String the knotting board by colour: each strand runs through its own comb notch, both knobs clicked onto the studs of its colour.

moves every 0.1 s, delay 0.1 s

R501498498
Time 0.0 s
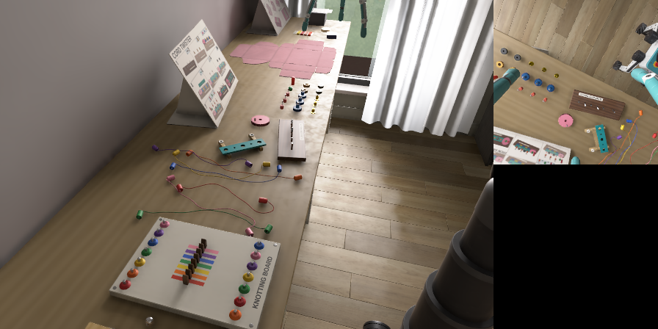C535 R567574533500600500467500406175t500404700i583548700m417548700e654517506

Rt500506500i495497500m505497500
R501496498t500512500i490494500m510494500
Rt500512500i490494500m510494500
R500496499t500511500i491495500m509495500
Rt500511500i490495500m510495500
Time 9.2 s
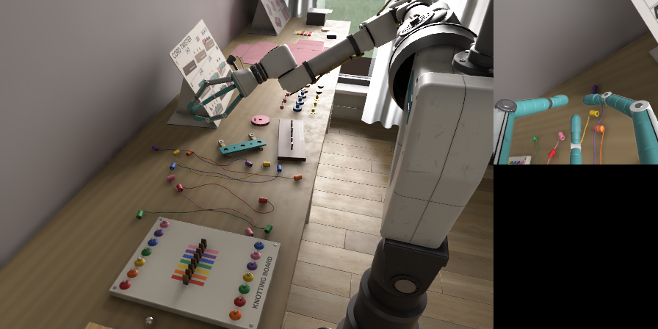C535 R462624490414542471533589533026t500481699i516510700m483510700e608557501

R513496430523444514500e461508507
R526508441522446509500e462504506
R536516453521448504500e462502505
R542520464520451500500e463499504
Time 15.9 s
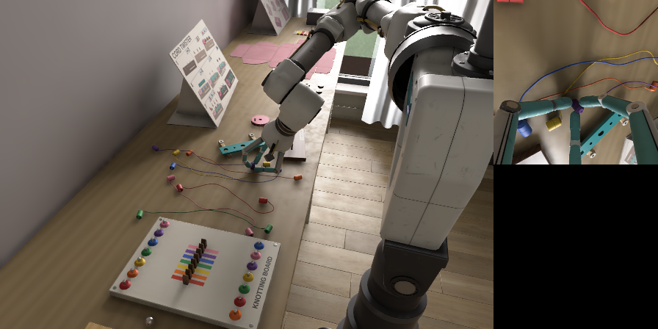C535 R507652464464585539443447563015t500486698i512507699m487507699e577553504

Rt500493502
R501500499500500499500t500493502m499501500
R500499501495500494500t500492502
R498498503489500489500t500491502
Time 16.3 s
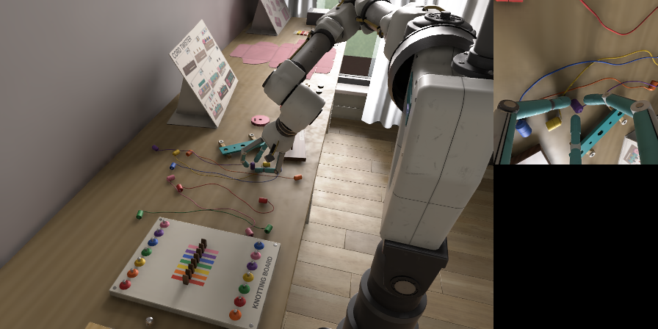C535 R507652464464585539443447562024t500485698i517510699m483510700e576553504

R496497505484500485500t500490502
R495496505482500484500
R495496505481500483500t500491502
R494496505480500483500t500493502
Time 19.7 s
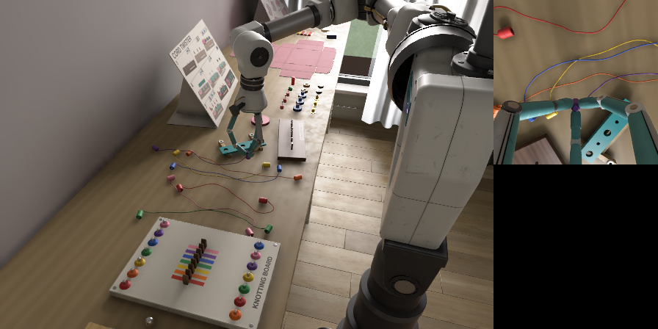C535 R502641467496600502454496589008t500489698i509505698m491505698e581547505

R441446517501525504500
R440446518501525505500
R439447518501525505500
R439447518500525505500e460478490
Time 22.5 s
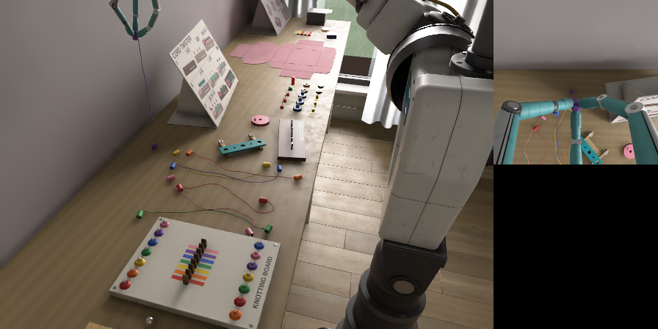C535 R431566488479597511571507570008t500490698i509505698m491505698e533516483

R500465465499500498500
R500464465499500497500
R500466464499500497500
R500475455498500497500
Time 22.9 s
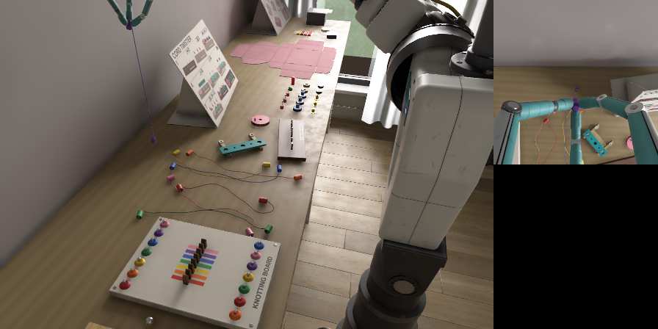C535 R431556479481598510571506570008t500490698i509505698m491505698e530511479

R500485445498500496500
R500494438498500495500
R499497434498500495500
R500499433497500495500
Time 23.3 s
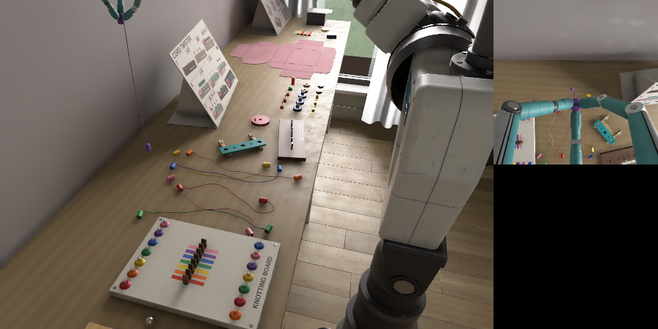C535 R431550463485598509571505570008t500490698i509505698m491505698e525507472

R500499433497500495500
R500499433497500495500
R500499433497500495500
R500499433497500495500e479496471
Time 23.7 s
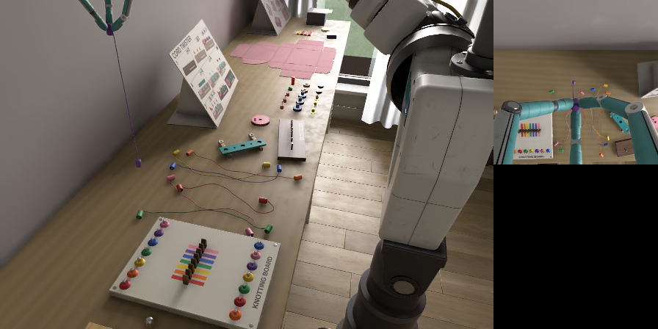C535 R431550442490599506571503570008t500490698i509505698m491505698e519506465

R500500435497500496500
R500506443497500496500
R500513453
R500521461498500497500
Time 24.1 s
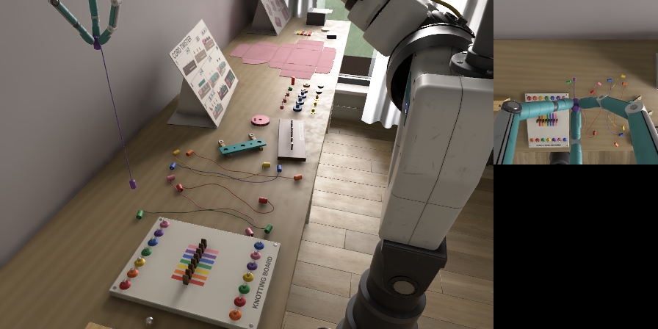C535 R432550422495600503571501570008t500490698i509505698m491505698e512504455

R500525465498500498500
R501528466498500498500
R501530467498500498500
R501530476
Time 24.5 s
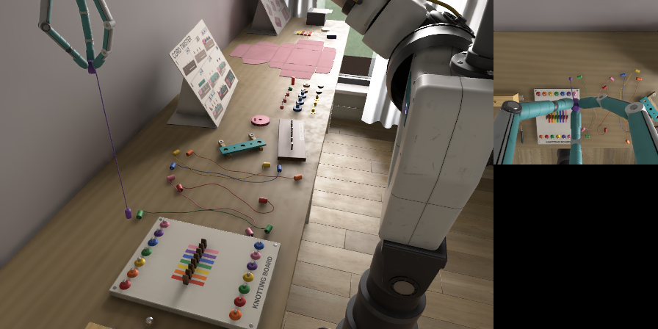C535 R432558410498600501572501570008t500490698i509505698m491505698e508507452

R499532486
R493534496
R487539502
R480546504501500500500
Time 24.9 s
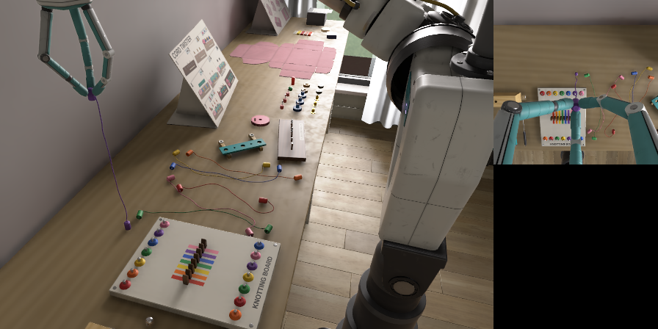C535 R431568404500600500572500570008t500490698i509505698m491505698e506512451

R477553504
R478558501
R482561498501500500500
R488563493
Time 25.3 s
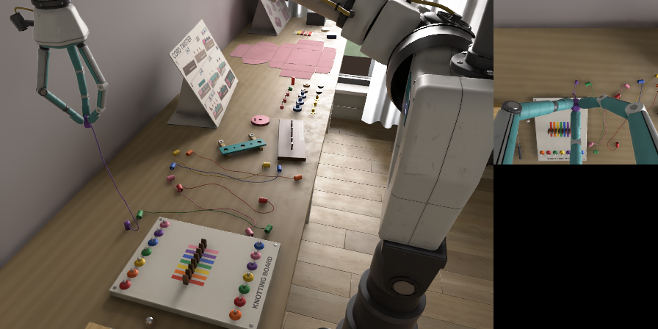C535 R424584406500600501572500570008t500490698i509505698m491505698e501520450

R494563489501500500500e489530494
R502563485e491529498
R511561483e494526502
R522558484500500500500
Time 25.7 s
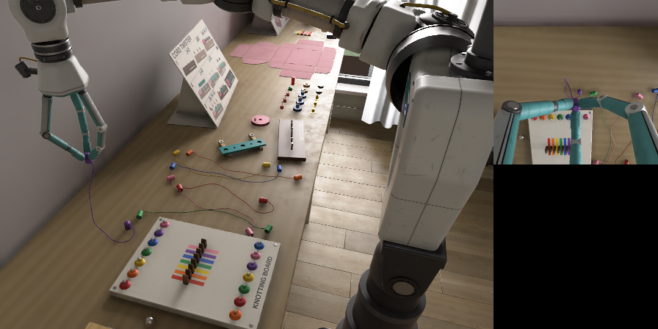C535 R421605403501600501572498570008t500490698i509505698m491505698e498530448

R531554487
R542548490500500500500
R549543493
R553539495
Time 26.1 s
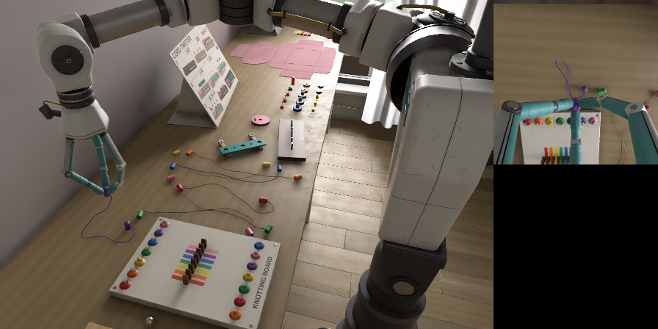C535 R430623399501600502572498570008t500490698i509505698m491505698e499537453

R553537496501500499500
R546536496
R536532496
R523525496
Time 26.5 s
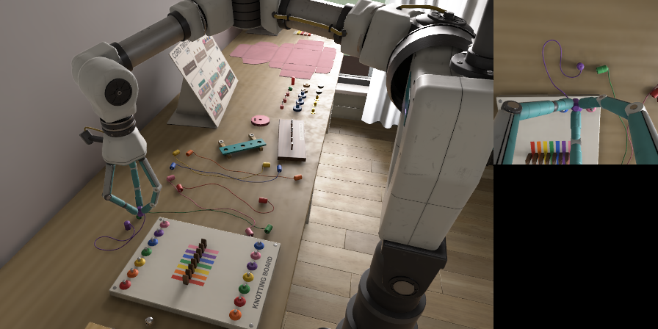C535 R446635399501600503572498570008t500490698i509505698m491505698e503540461

R514517497
R507509498
hold
hold
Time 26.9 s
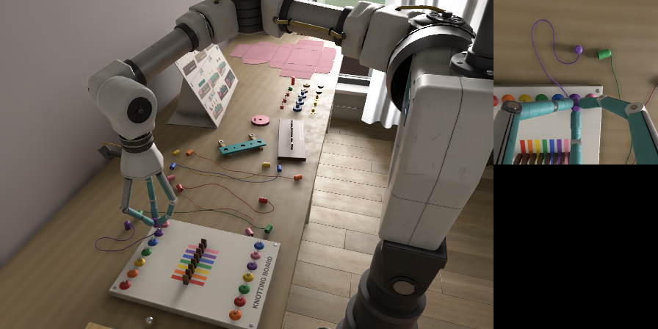C535 R452642398501600503572497570008t500490698i509505698m491505698e504543463

hold
hold
R501501498
R501502497
R501503497
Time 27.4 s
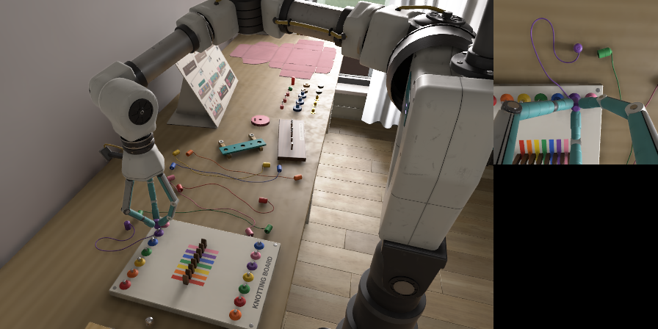C535 R452643398501600503572497570008t500490698i509505698m491505698e504544463

hold
R501502498
hold
R501503499
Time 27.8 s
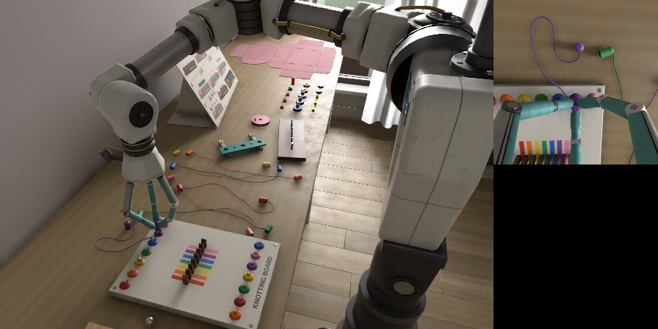C535 R452644398501600503572497570008t500490698i509506698m491505698e503544462

R501505499
R501507499
R501509499501500499500
hold
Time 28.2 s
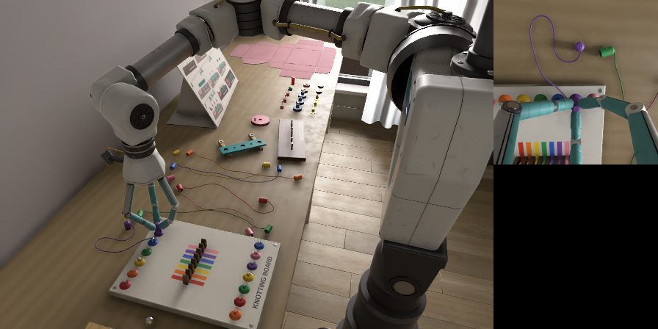C535 R452645397501600503572497570008t500490697i509506698m491506698e503545462

R500506500
hold
R501505500500500500500
hold
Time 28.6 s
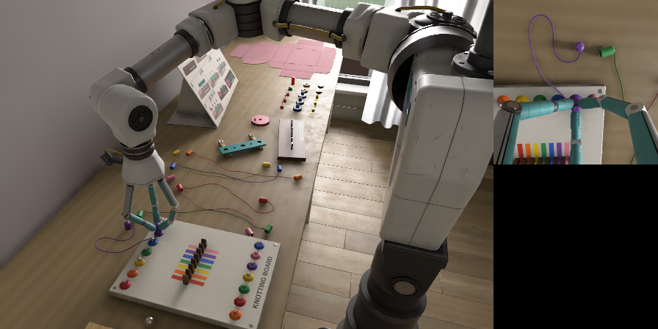C535 R452645398502600503572496570008t500490697i509506698m491506698e503545462

hold
R501508500
R501510500
R501510500
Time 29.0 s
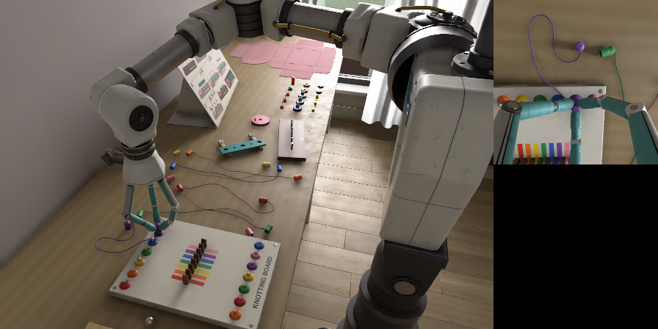C535 R452646398502600503572497570008t500490697i509506698m491506698e503546462

R501508500
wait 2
R501508500
hold
R501505499
R501501499
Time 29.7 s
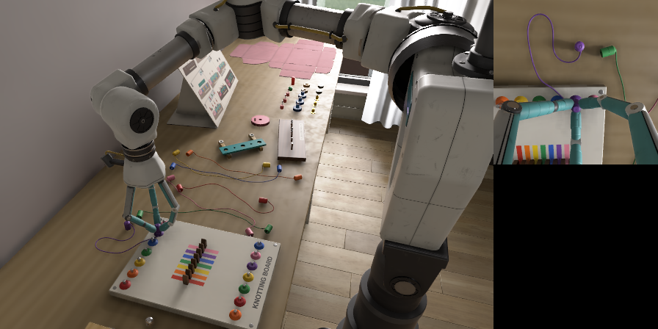C535 R452647398502600503572497570008t500490697i509506697m491506698e503546462

R500498499e500496500
R500496499
hold
hold
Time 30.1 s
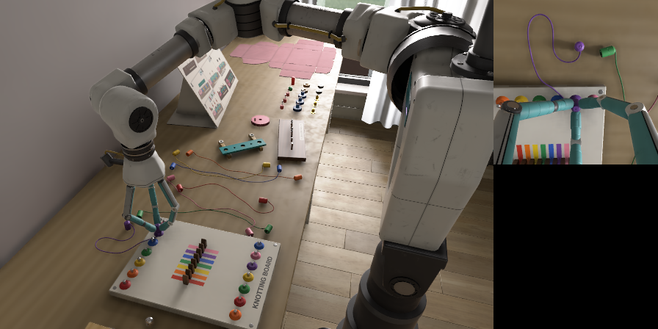C535 R452646398502600503572496570008t500490697i509506698m491506698e503545462

hold
R501502499t500516494i479487490m522487490
R502507499t500520492i474484487m527485486
R502510500m527484486
R502513500t500520492i473484487m527484486
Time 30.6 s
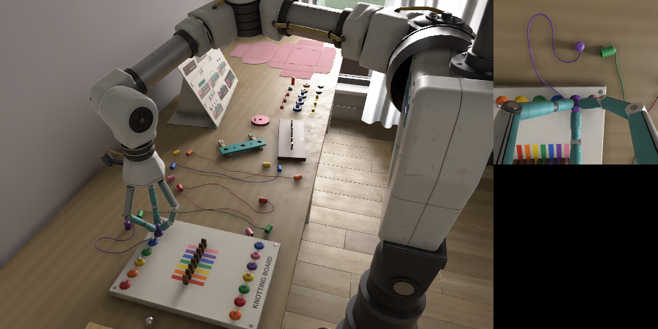C535 R452646398502600503572497570008t500490697i509506698m491506698e503545462

hold
hold
R501507500
R501503499
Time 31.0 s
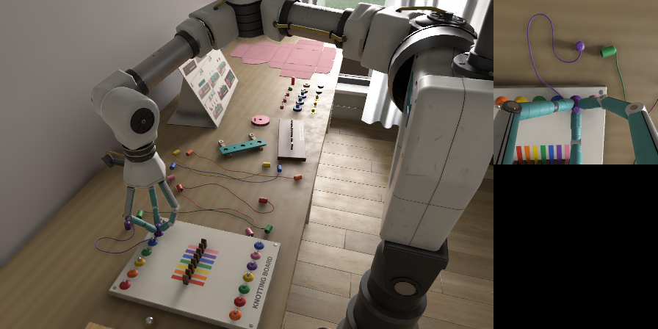C535 R452647398501600503572497570007t500491697i509506697m491506697e503546462

hold
R501503499
hold
hold
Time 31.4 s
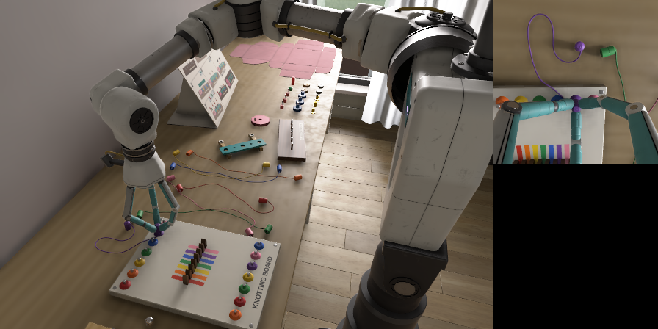C535 R452647398502600503572497570007t500491697i509506697m491506697e503545462

R501501499t500518494i476485489m524485489
R501500499t500508498i487492495m513492495
R501499499t500497501i501500500m500500501
R501498499t500494502i505502502m495503502
R501495499t500493502i506503502m495503502
R501491499t500493502i507503502m493503501
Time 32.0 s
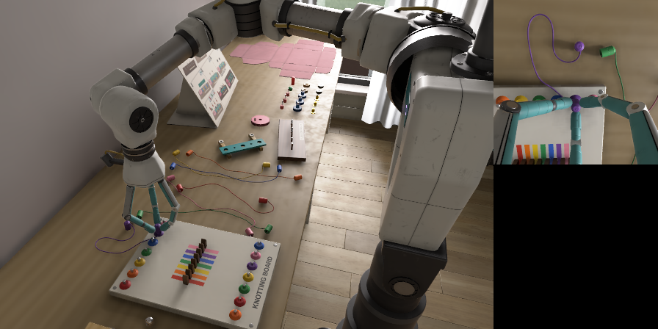C535 R452646398502600503572496570015t500486699i512507699m488507699e503545462

R499486499t500496500i504502500m496502500
R495483501500500501500
R485482505499500501500
R474484509
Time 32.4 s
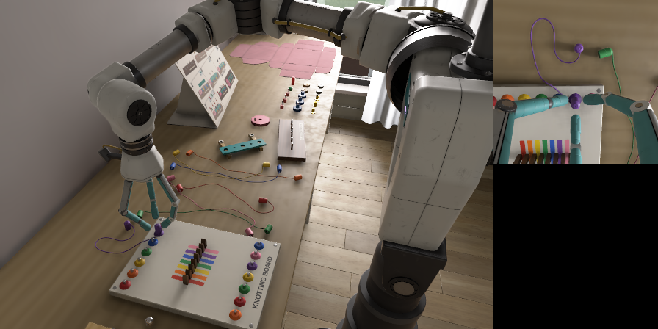C535 R451642398502600503572497570026t500481699i517510699m483510700e503543462

R463490514
R456497516499500501500
R459506515
R467513513
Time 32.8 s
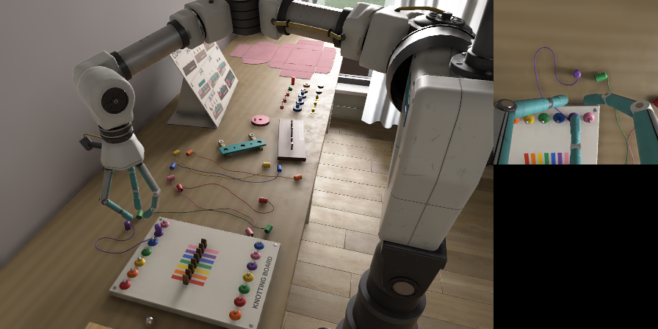C535 R440640402501600502572498570026t500480699i517510699m483510700e502544460

R480517508499500501500
R489516504
hold
R499505500
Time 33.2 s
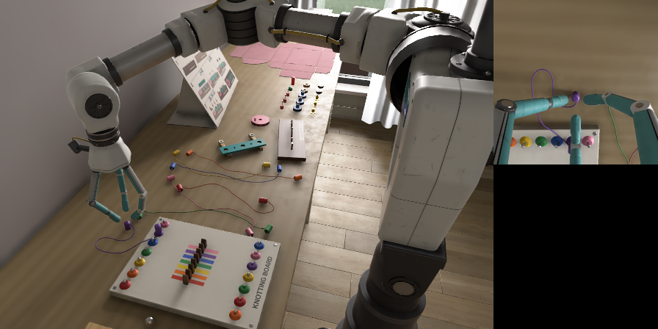C535 R433645405501600500572499570026t500480699i517510699m483510700e500548458

R500501499500500501500
hold
hold
hold
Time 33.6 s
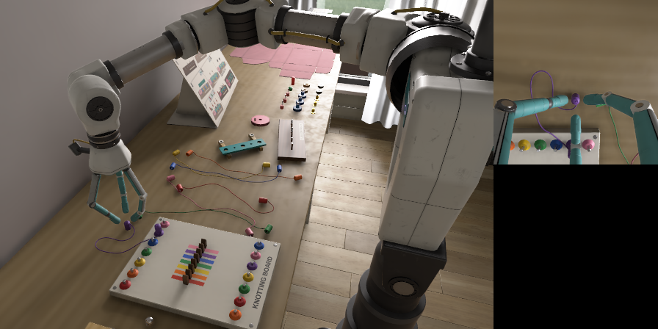C535 R432646405500600500572500570026t500480699i517510699m483510700e500549458

R500505499
R500510499t500502500i498499500m502499500
R500514499i496498499m505498499
R500513499t500508497i489494496m511494496
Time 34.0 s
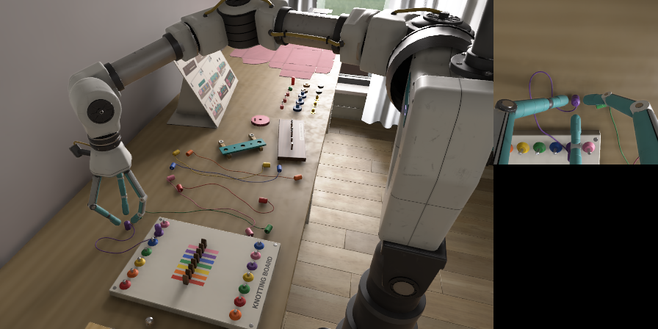C535 R432647405500600500572500570024t500482699i516509699m484509700e500550457

R501510498t500501500i498499500m502499500
R501506498t500506499i494496498m506496498
R501503498t500497502i505503503m494503503
Ri505503502m493504503
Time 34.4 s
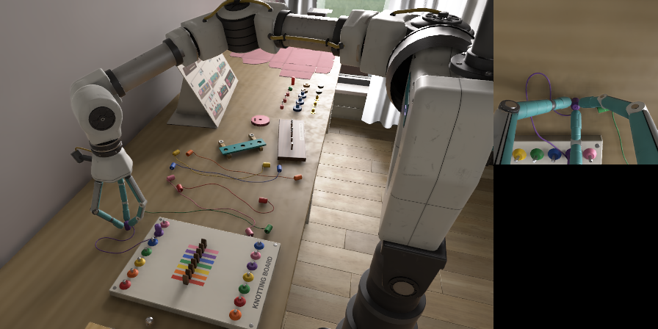C535 R432651405500600500572500570010t500487698i510505698m491505697e500552457

Rt500501500i499499500m500500501
Rt500508497i490494496m511494496
Rt500509497i488493496m513492495
Rt500499501i500501501m500499500
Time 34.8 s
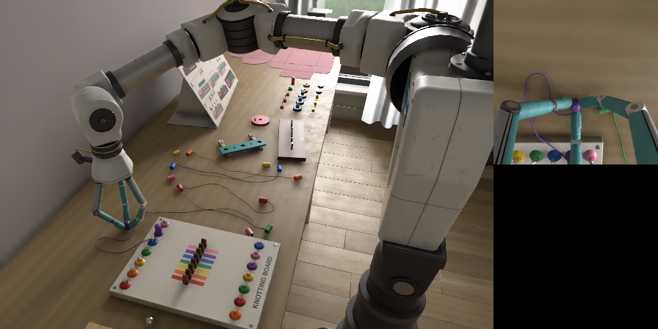C535 R432651405500600500572500570010t500488698i510505698m491506698e500553457

Rt500505499i493497498m507495498
Rt500512496i485492494m515491494
Rt500515494i481489491m520489491
Rt500515495
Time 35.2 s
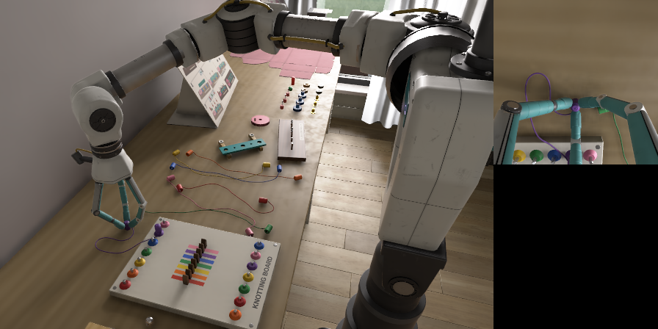C535 R432651405500600500572500570009t500488698i509505698m491505698e500552457

R500498499
R500497499
R501494499
R503489498
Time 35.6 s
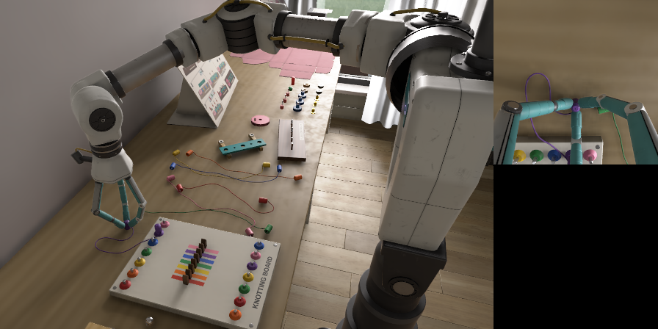C535 R432651405500600500572500570008t500489698i509505698m492506698e500552457

R507480497
R513469496e505480508
R525467494e510475514
R540472491
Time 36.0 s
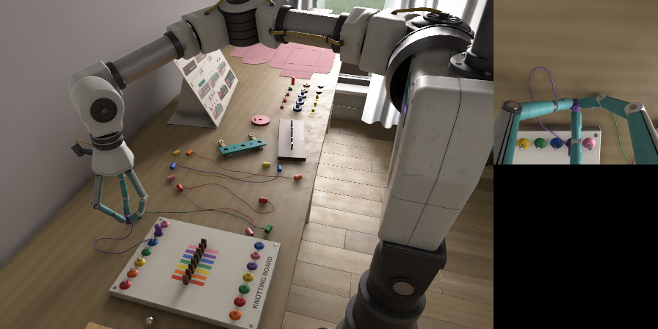C535 R434645404500600500572500570008t500489698i509505698m492506698e501549458

R551482485
R556490479
R557496473
R556499468
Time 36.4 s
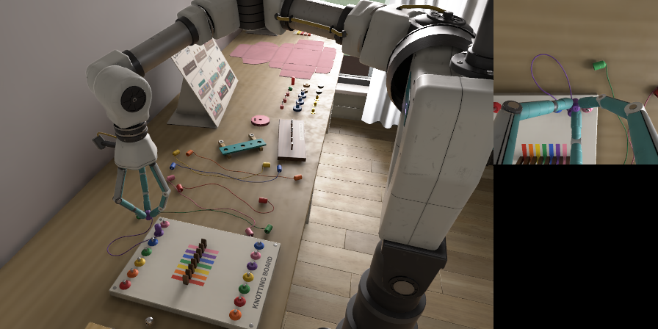C535 R449639400499600500572500570008t500489698i509505698m492506698e505542464

R555501465
R554501463
R552502464e495496493
R549501466e494495491
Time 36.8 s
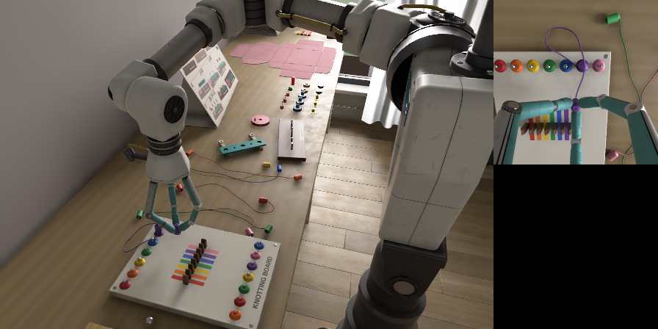C535 R467639390499600500572500570008t500489698i509505698m492506698e506540465

R543501471
R534501478
R523501485
hold
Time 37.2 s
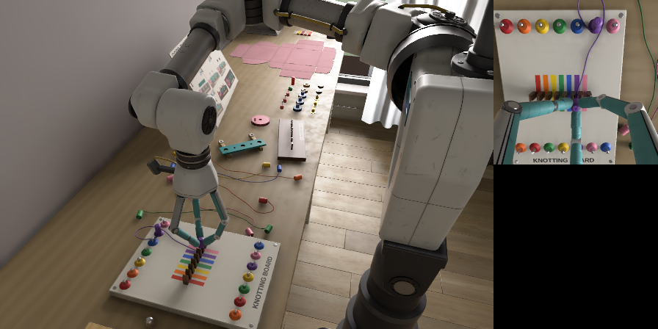C535 R480640381499600500572500570008t500489698i509505698m492506698e504538462

hold
hold
hold
hold
R504505498
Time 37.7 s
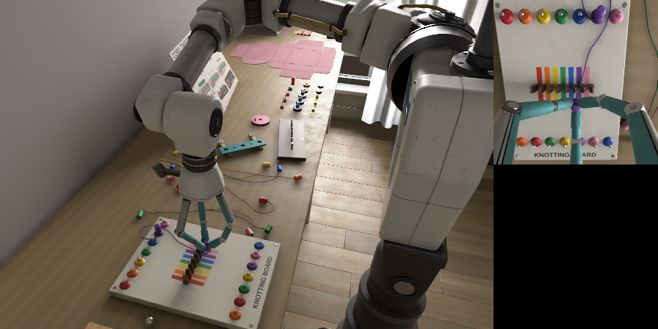C535 R482640380500600500572500570008t500489698i509505698m492506698e503539461

R508511498
R511517497
R511518496
R513513493
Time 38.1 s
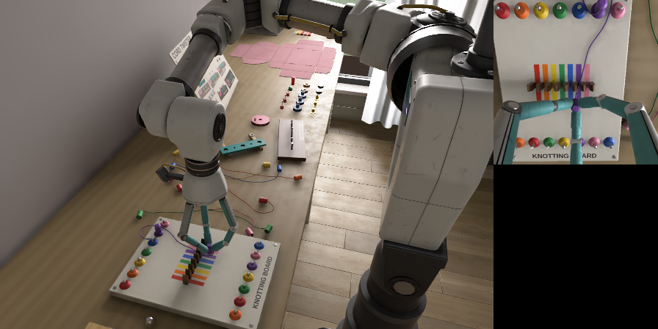C535 R484643380500600500572500570008t500489698i509505698m492506698e503540461

R516507492
R519500492
R523495493
R529491494501500499500
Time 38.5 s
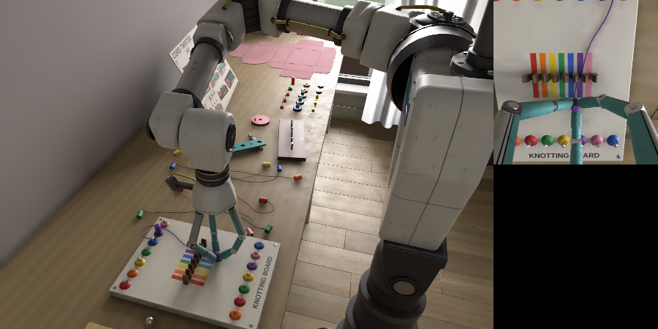C535 R488646378500600500572500570008t500489698i509505698m492506698e502542459

R536489493e499489496
R537490493e499491497
R534493493501500499500
R526496494
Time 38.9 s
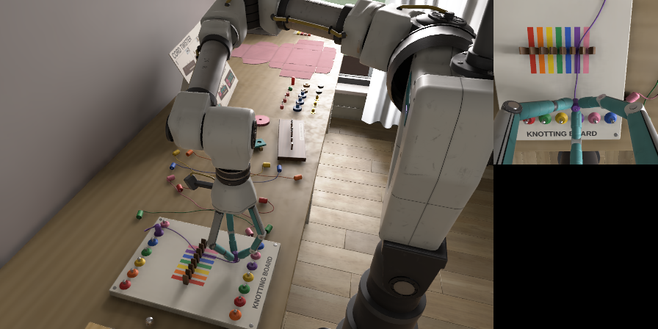C535 R498644376500600501572499570008t500489698i509505698m492506698e501540458

R518498495501500499500
hold
hold
hold
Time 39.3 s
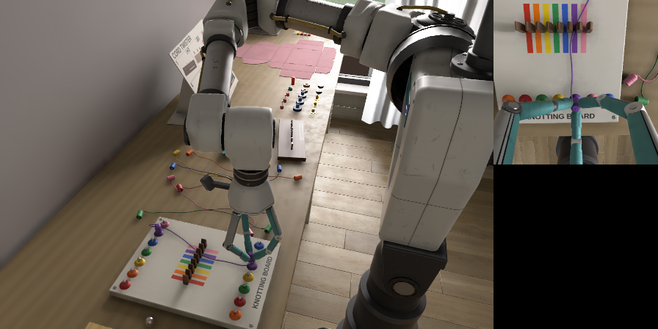C535 R505643375501600502572498570008t500489698i509505698m492506698e500539457

hold
hold
R501501499
R501502499500500499500
R501503499
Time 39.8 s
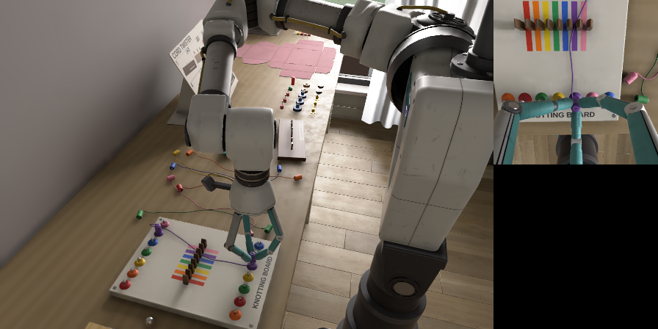C535 R506643375502600502572498570008t500489698i509505698m492506698e500539456

R501503499
R501504499
R501505499
R501507499
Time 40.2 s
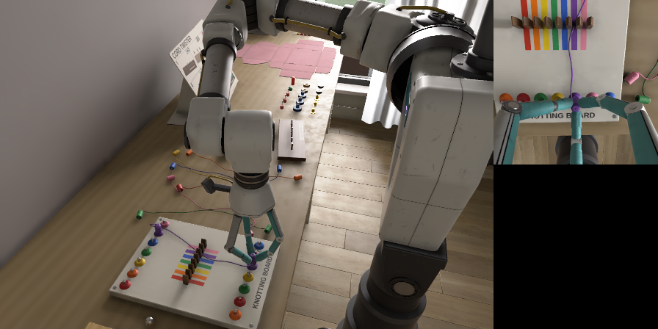C535 R506644375502600502572497570008t500489698i509505698m492506698e500540457

R501508499
R501507499
hold
hold
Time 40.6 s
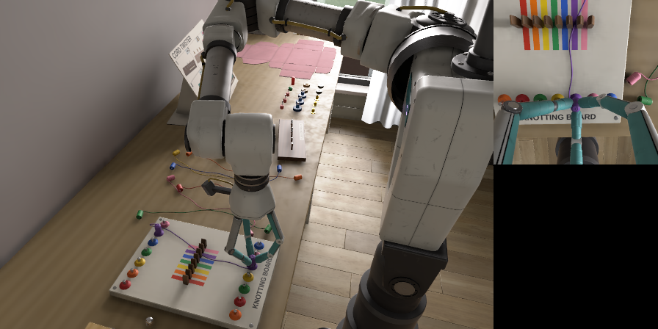C535 R506646375502600502572497570008t500489698i509505698m492506698e500541456

hold
R501508500t500520492i474486488m525484488
R500511501t500521491i472485487m527483486
R501513501
R501514501501500500500t500521492
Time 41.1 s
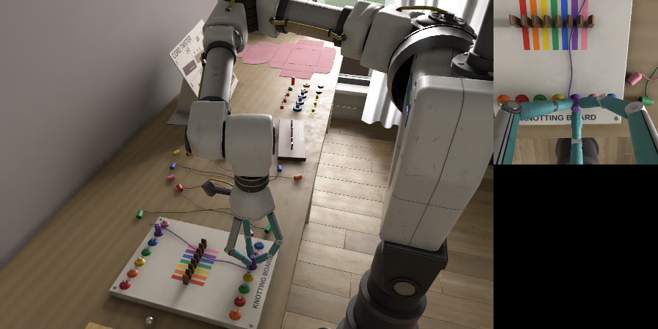C535 R506646375502600502572497570007t500490697i509505698m492506698e500542456

R501511501
hold
hold
hold
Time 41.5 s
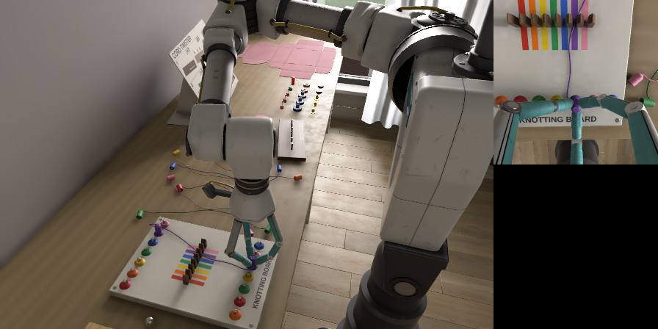C535 R506647375502600502572497570007t500490697i509505697m493506697e500542456

R500511501
hold
R501507500
R501502500
R501498500
R501496499
R501496499
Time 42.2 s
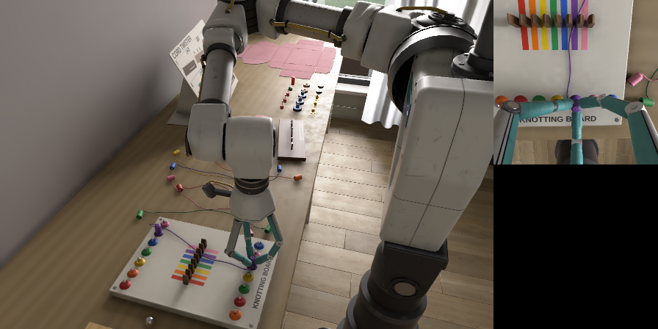C535 R506647375502600502572497570007t500490697i509505698m492506698e500542456

hold
hold
hold
R501499499t500519493i474486488m524485488
